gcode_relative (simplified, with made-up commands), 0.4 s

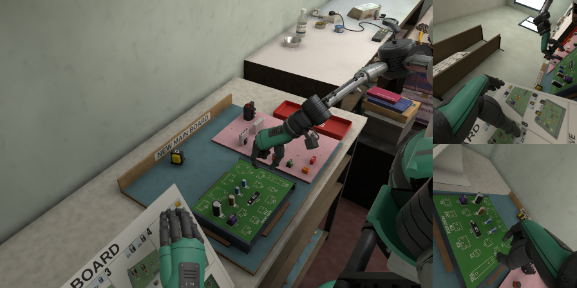R 437 -39 100, 8 2 -100, 84 53 8, 16, tips 15 25 124, 16 68 126, 7 44 74, -10 40 66, -21 39 59. L 396 362 220, 74 -33 -59, -27 65 -71, 96, tips 15 12 123, 21 -106 124, 4 -106 125, -13 -107 122, -28 -104 102. Base. Camera 106 604 765, 48 -61 -63, -80 -60 -3

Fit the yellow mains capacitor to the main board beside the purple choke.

T1 G91 G1 X6.6 Y-89.5 Z-1.9 A0.2 B0.3 C15.7 S15.5
